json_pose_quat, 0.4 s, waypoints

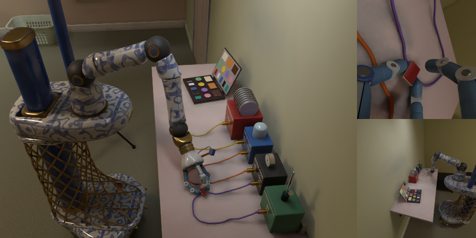R 575 -275 22, 45 -71 -53, -60 -69 41, 30, tips 0 -24 146, 20 12 146, -20 11 146. Base. Camera 573 -1028 1002, -9 76 -65, 99 12 0
{"arm": {"position": [0.575, -0.275, 0.022], "rotation": [0.331, 0.849, -0.214, 0.350], "gripper": 0.030, "thumb": [0.000, -0.024, 0.146], "index": [0.020, 0.012, 0.146], "middle": [-0.020, 0.011, 0.146]}, "base": [0.000, 0.000, 0.000]}

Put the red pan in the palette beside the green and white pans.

{"arm": {"rotation": [0.331, 0.851, -0.212, 0.349], "gripper": 0.018, "thumb": [0.000, -0.018, 0.145], "index": [0.013, 0.007, 0.144], "middle": [-0.013, 0.007, 0.144]}, "base": [0.000, 0.001, 0.000]}
